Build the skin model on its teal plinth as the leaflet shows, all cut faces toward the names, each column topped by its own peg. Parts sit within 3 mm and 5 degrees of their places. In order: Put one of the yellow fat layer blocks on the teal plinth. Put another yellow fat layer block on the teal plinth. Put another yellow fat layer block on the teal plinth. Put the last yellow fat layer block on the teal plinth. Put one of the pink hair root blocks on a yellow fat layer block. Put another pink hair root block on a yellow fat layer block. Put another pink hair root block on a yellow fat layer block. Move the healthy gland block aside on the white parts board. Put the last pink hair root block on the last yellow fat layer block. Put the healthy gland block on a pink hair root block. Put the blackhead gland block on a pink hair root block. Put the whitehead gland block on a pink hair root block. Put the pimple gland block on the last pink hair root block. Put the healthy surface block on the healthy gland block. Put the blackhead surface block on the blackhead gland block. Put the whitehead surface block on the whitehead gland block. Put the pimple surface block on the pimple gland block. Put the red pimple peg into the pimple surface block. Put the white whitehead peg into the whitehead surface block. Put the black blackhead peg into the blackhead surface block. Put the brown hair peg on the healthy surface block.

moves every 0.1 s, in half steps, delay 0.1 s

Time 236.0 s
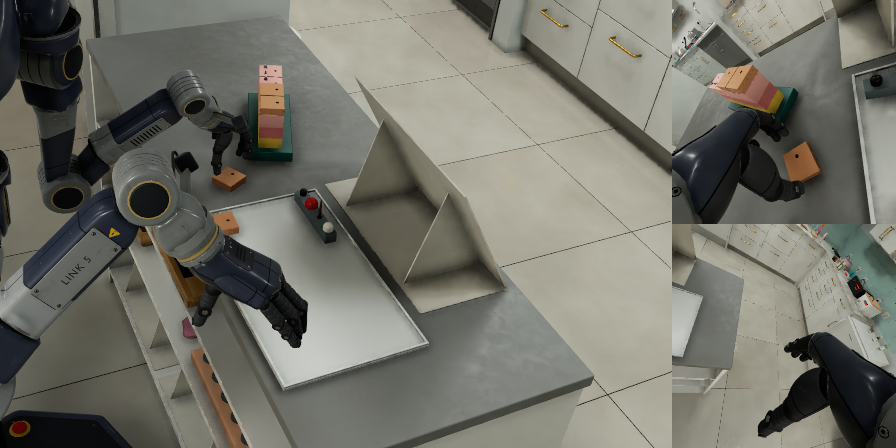C539 R488698447500600500600500499096t515488623i521606624m504606625r487607622l472604602e412696414 L468773639500600500444500417067t515494625i524413626m506413625r490460566l478461559e391767601

L496548502t500489500i500511500m500511500
L496544502500500498500t500489500
L498528502t500496500i499501500m500502500
Lt501487498i499505499m500505499r500499498l501499498
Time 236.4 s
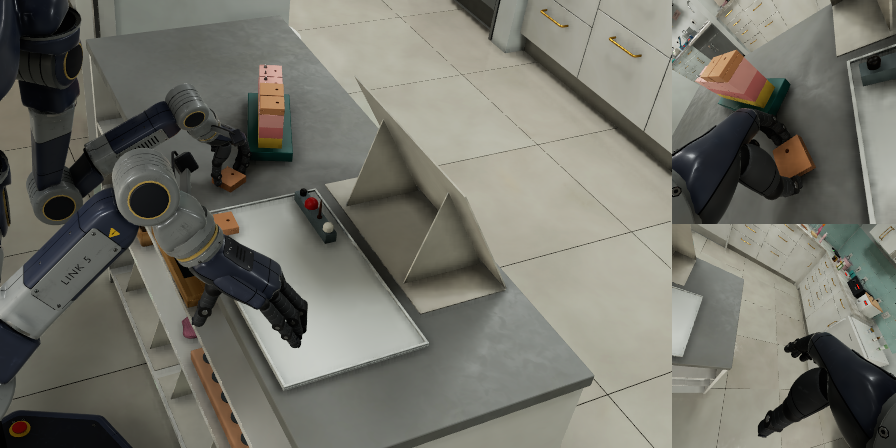C539 R488698447500600500600500499096t515488623i521606624m504606625r487607622l472604602e412696414 L468783639500600499443500418050t515486625i524422626m506421625r490460566l478461559e388767591

Lt502475495i499511498m500511497r500500497
Lt502470493i499515498m499515496r500500497l501500497
Lt502473494r500500497l500500498
Lt502472493i499517497m499517496r500500497l500500498
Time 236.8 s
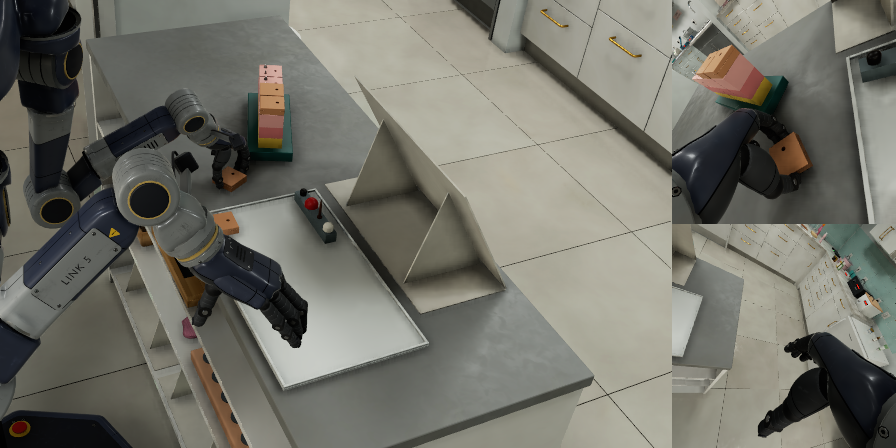C539 R488698447500600500600500499096t515488623i521606624m504606625r487607622l472604602e412696414 L468784639500600500443500418047t515483624i524422625m506422625r490460563l479461557e388767589

L498496500t502476495i499514498m500514497r500500497l500500498
L498480502t502478495i499512498m500511497r500500497l501499498
L499460506500502500500t501481497i499510499m500510498l501499498
L502436518500512500500t501484497i499508499m500508498r500499497l500499498e517496582
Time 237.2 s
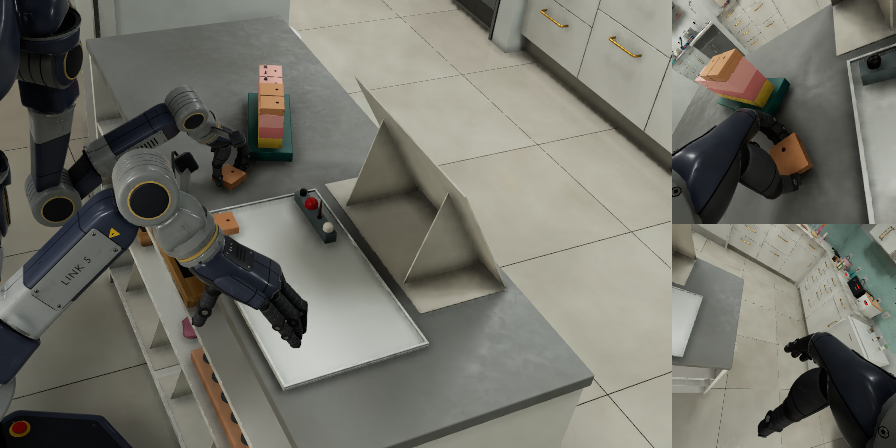C539 R488698447500600500600500499096t515488623i521606624m504606625r487607622l472604602e412696414 L468781639500600500443500418047t515484624i524423625m506423625r490460559l479460554e388767591

L507420533500522500500t501486498i499507499m500507499l500500498
L508414543500528500500t501488498i500506499m500506498l500499498
L512412543500532500500r499499499
L514416549500534500500l500499499
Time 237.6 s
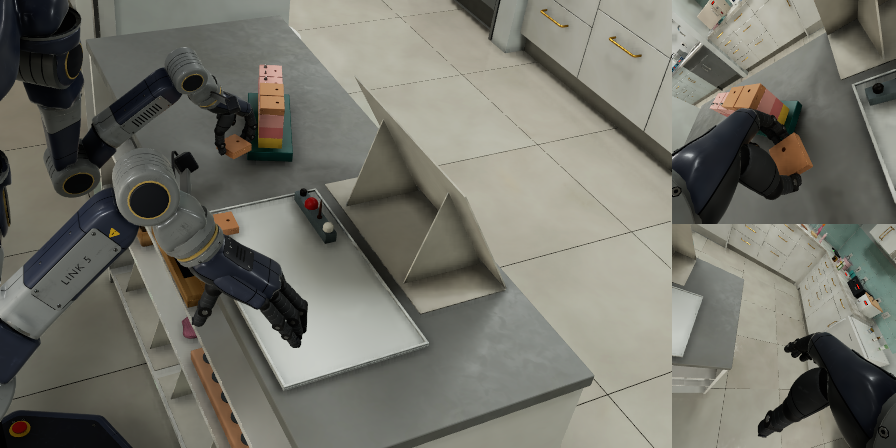C539 R488698447500600500600500499096t515488623i521606624m504606625r487607622l472604602e412696414 L470764646500600500430501429048t515485624i524423625m507423625r490459557l479459552e393765611

L515426558498534500500t501484498i499508499m499508499r500499499
L518442570498534500500t501480497i499510499m499510498r500498499
L521460580500534500500t501479497e509450573
L524476589500532498500t501480497
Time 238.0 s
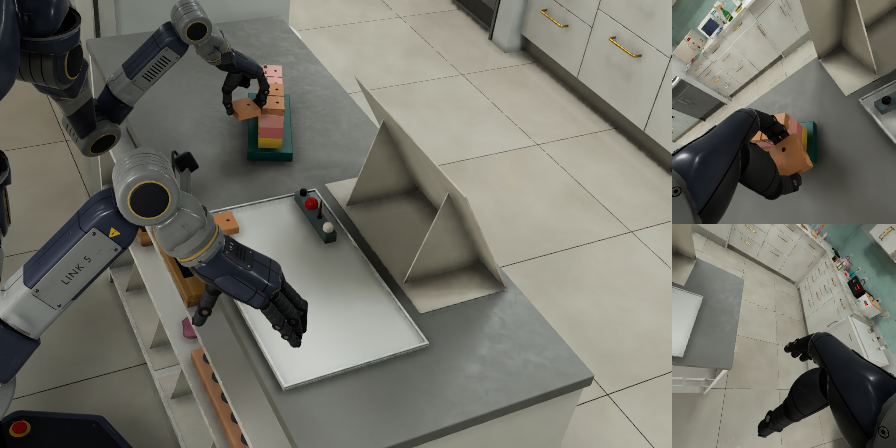C539 R488698447500600500600500499096t515488623i521606624m504606625r487607622l472604602e412696414 L474750659500600500414500449047t515485624i524423625m506423625r490457556l478458551e399755632

L526488593500532498500t501482497
L526496593500532498500t501483497i499508499m500509498
L524498589500530498500t501485498m500508498
L522500584500526498500i499507499
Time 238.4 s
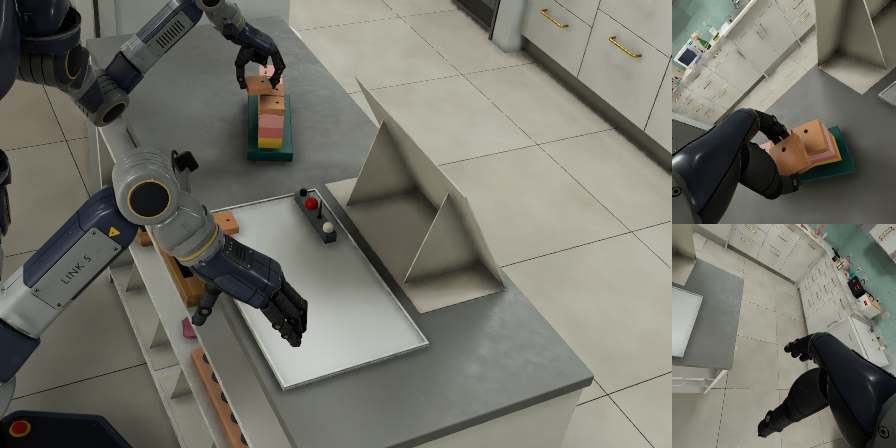C539 R488698447500600500600500499096t515488623i521606624m504606625r487607622l472604602e412696414 L480747679500600499404500472047t515485624i524423626m506423625r490457556l478458551e401745644

L523504578500524498500t501486498m500507498
L520508568502524500500
L515512556502522500500
L509516535
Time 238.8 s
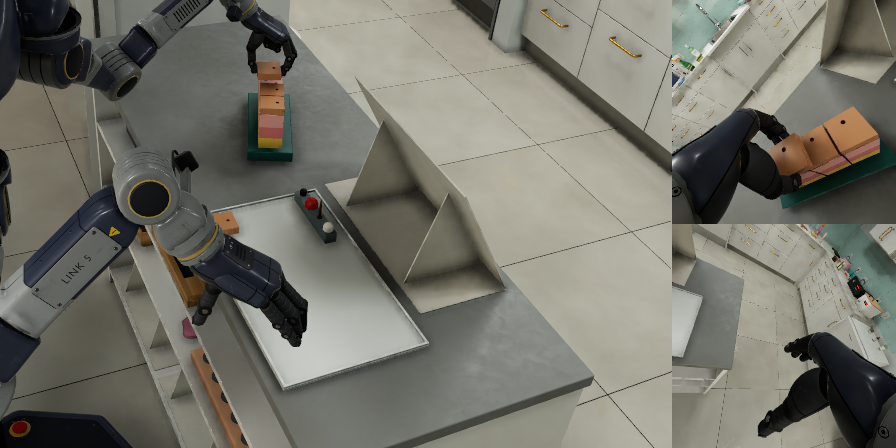C539 R488698447500600500600500499096t515488623i521606624m504606625r487607622l472604602e412696414 L485748695500600499400499490047t515485624i523423626m506423625r490457556l478458551e406734652

L501516512t501484498
L498508500
hold
hold
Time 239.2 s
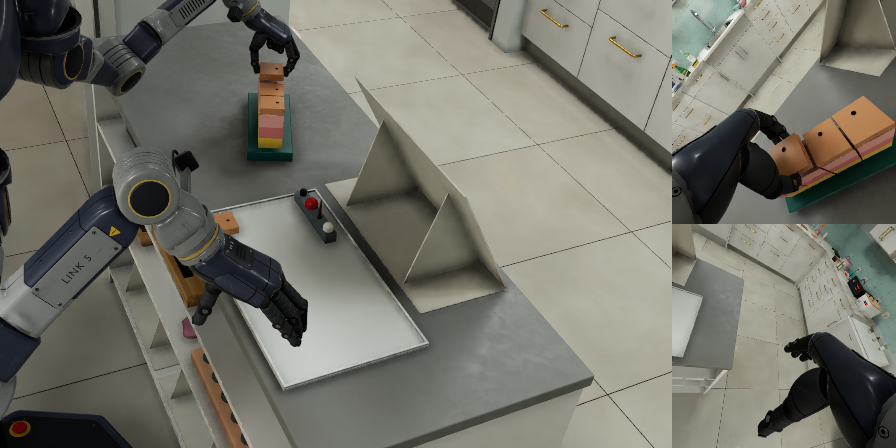C539 R488698447500600500600500499096t515488623i521606624m504606625r487607622l472604602e412696414 L486751698500600500400500493047t515485625i523423626m507423625r490457556l478458551e408732653

hold
hold
L498500500500502500500
L498502500
L500506498498502500500
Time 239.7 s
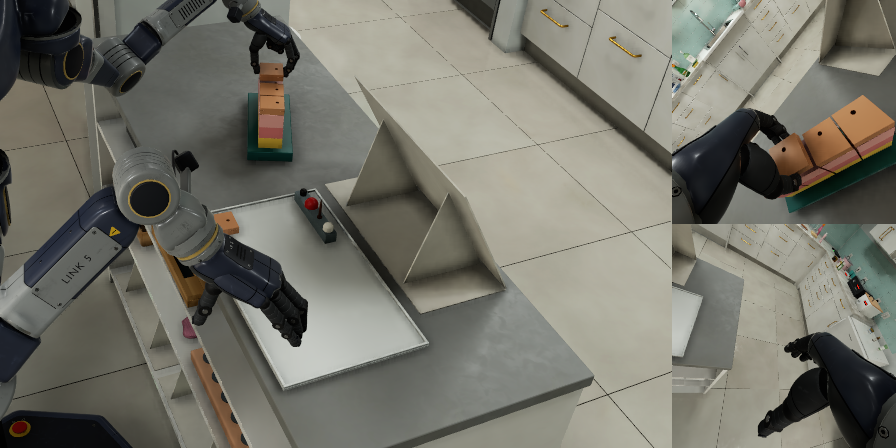C539 R488698447500600500600500499096t515488623i521606624m504606625r487607622l472604602e412696414 L486751698500600500400500494047t515485625i523423626m507423625r490457556l478458551e408732653

L500512498498502500500e496500500
L498516500
L496516500
L498516498
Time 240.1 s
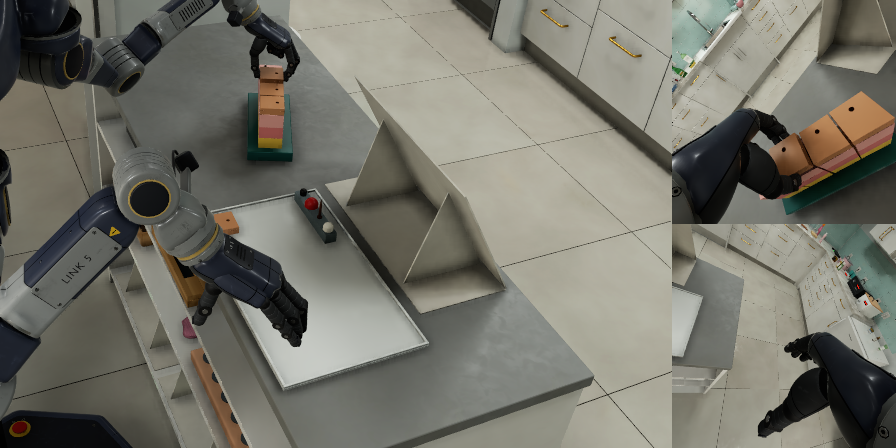C539 R488698447500600500600500499096t515488623i521606624m504606625r487607622l472604602e412696414 L486754698500600499400500495047t515485625i523423626m507423625r490457556l478458551e408732653

L498510500
L498504500
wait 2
L498500500t500488498i500506499m500506499
Lt500496500i500502500m500502500
L498498500t500501500i500499500m500499500
L498496500t500502500i500498500m500498500
Lt500503500i500497500m500497500
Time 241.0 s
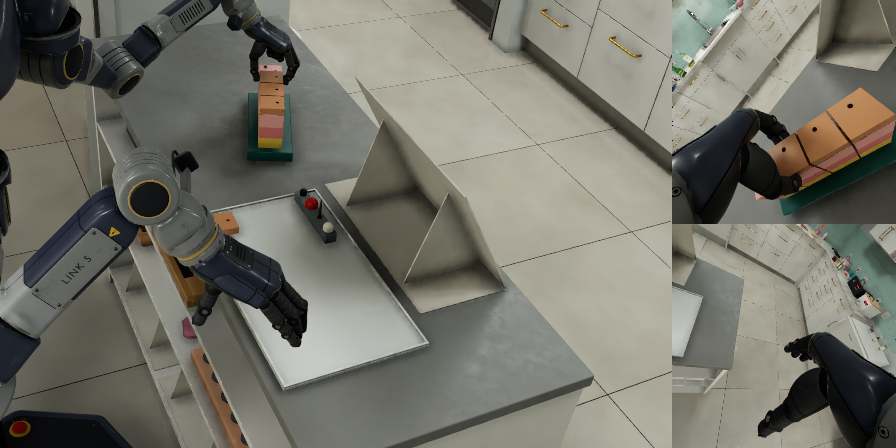C539 R488698447500600500600500499096t515488623i521606624m504606625r487607622l472604602e412696414 L486756698500600499400500495051t515487625i524421626m507421625r490457556l478458551e407733653

L498496500t500504500i500496500m500496500
L498494498t500507500i500493500m500493500r500502504l500502504
L498490498t500505500r500501503l500501503
L497474492r500502506l501502506
L494460479i500498500m500498500
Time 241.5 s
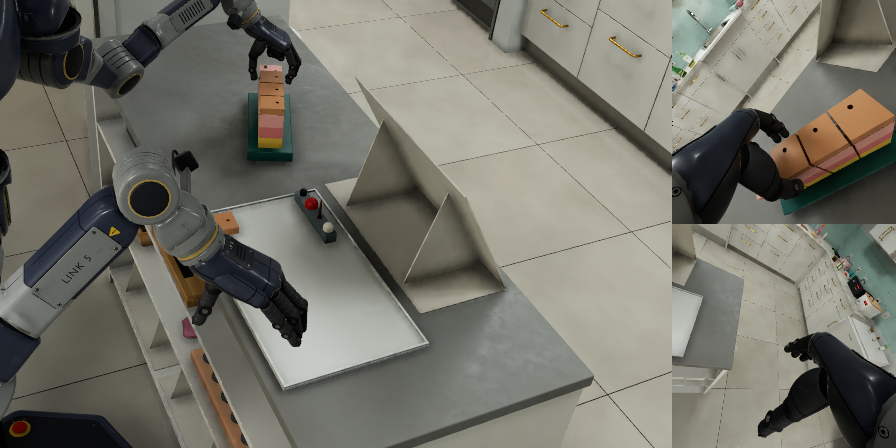C539 R488698447500600500600500499096t515488623i521606624m504606625r487607622l472604602e412696414 L486755698500600499400500495064t515493625i524414626m507414625r490458559l478460554e407733653

L487468445500496498500r500500504l500500503
L482486408500492500500r500500502l500500502
L480496392500490500500r500500502l500500502e471556461
L478500388500490500500r500500502e474552459
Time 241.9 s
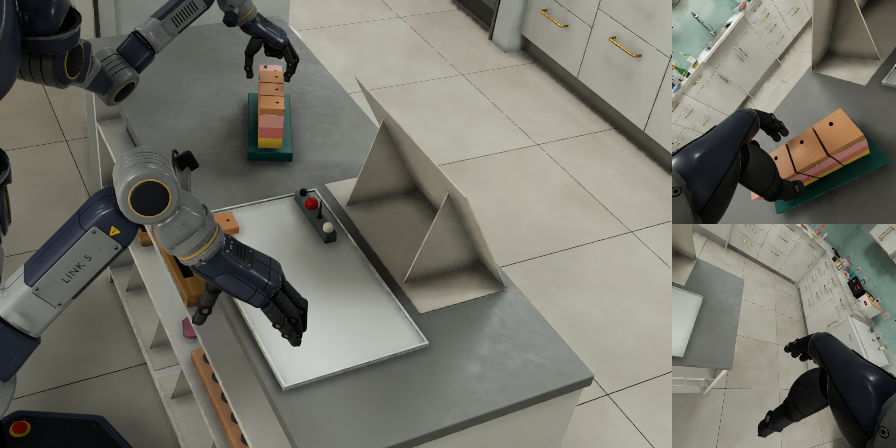C539 R488698448500600500600500499096t515488623i521606624m504606625r487607622l472604602e412696414 L484749687500600499400500492066t515494625i524413626m507413625r490459564l478460558e405738650

L478502388500490500500r500500502
L480504390498490502500r500501501
L480510390498490502500
L480516390500490502500
